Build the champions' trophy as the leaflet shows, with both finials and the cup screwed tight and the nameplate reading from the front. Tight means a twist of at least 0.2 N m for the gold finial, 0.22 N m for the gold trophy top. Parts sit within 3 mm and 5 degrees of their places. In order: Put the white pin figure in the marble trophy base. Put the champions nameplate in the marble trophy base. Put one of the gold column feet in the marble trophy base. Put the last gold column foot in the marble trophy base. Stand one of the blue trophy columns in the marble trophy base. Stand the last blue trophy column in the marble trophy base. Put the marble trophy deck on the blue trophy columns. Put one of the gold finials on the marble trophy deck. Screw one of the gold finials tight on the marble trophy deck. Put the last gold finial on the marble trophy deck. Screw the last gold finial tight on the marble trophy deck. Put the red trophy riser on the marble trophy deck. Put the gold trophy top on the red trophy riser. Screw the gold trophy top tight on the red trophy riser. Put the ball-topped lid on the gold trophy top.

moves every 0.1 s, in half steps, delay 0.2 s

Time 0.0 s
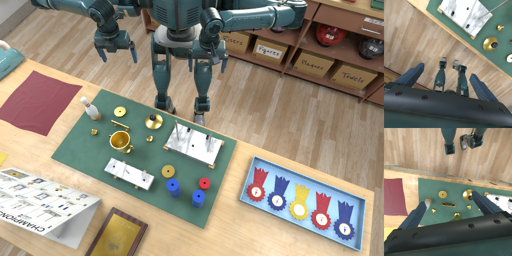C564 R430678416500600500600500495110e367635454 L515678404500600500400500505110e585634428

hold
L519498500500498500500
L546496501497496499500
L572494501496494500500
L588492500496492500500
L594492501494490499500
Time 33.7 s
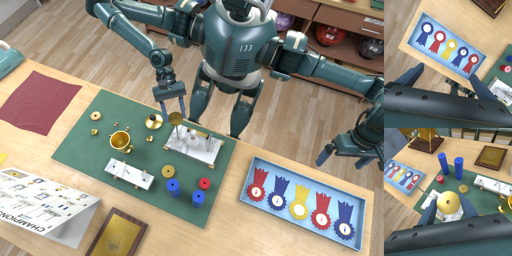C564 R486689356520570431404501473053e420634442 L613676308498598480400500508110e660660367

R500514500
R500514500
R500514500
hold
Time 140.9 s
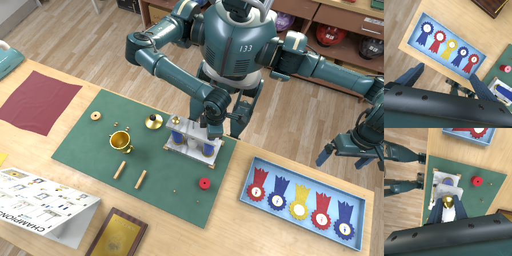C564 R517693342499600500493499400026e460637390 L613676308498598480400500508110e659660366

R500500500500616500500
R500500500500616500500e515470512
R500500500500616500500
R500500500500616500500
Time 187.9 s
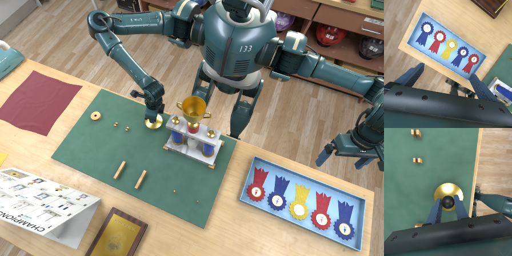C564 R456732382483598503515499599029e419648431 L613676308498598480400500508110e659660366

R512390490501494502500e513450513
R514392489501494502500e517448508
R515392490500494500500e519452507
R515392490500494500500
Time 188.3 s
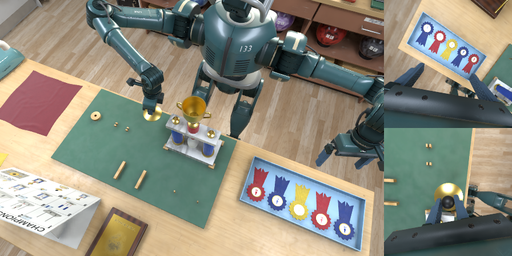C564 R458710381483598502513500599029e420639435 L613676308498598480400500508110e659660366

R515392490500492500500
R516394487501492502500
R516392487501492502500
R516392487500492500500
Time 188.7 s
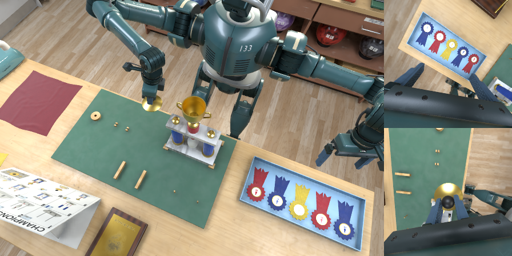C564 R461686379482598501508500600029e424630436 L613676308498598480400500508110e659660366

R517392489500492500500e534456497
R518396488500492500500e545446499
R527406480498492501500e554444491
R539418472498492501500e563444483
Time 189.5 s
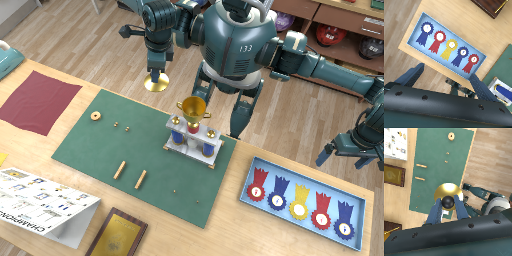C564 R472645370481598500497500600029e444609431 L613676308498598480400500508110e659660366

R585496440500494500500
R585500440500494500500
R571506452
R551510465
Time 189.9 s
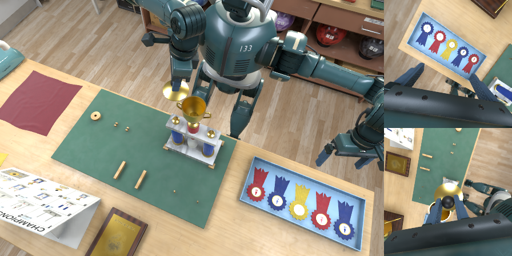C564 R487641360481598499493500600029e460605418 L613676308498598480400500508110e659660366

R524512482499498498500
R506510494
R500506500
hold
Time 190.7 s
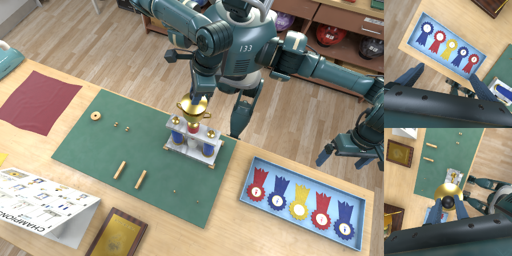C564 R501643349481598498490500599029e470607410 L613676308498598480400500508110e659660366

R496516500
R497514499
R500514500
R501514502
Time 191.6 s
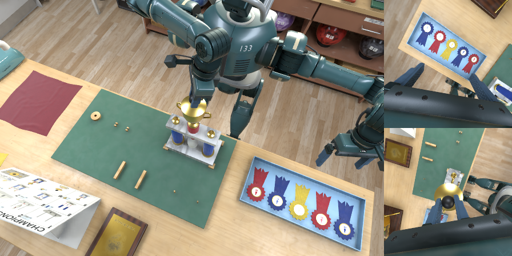C564 R500648350481598498490500599029e467608410 L613676308498598480400500508110e659660366

hold
hold
R500500500500500500515
hold
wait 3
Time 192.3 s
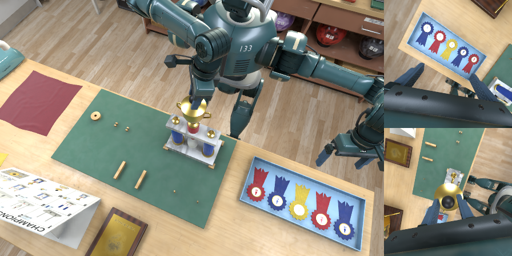C564 R500648350481598498490500599044e467608410 L613676308498598480400500508110e659660366

hold
R503476501
R507452503
R504446514
R496456527
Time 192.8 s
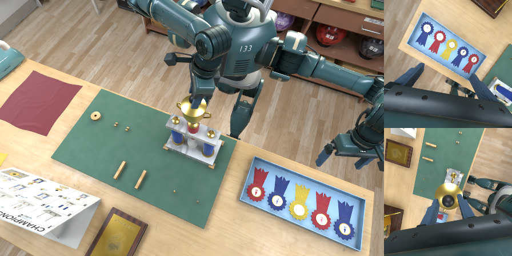C564 R500644350481598498490500599044e468608410 L613676308498598480400500508110e659660366

R480470546
R467484567
R461492575
R461498575
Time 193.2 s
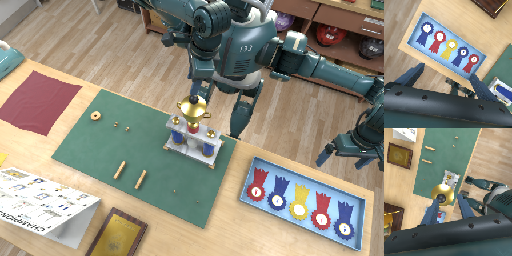C564 R499636355481598498490500599044e468604414 L613676308498598480400500508110e659660366

R462500574
R463500572
R470500560
R478500543
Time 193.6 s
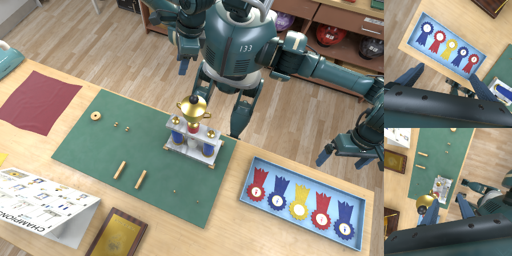C564 R490636374481598498490500599044e455603427 L613676308498598480400500508110e659660366

R490500521
R497500507
hold
hold
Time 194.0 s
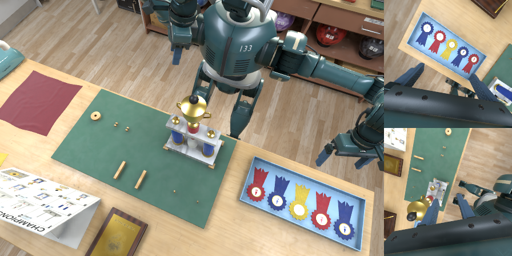C564 R486636382481598498490500599044e449604435 L613676308498598480400500508110e659660366

hold
hold
hold
hold
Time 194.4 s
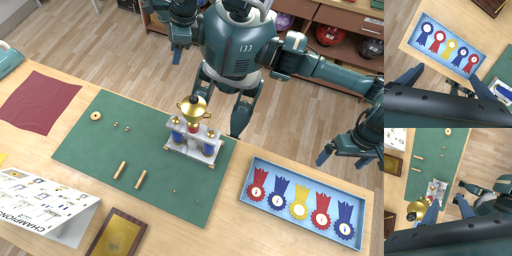C564 R486636382481598498490500599044e449604435 L613676308498598480400500508110e659660366

hold
hold
hold
hold
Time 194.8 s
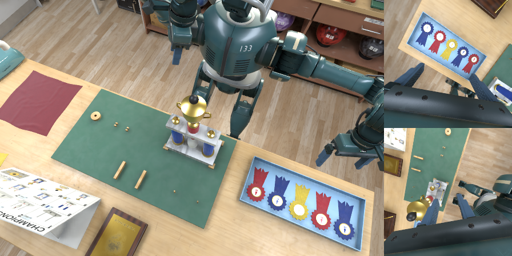C564 R486636382481598498490500599044e449604435 L613676308498598480400500508110e659660366

done
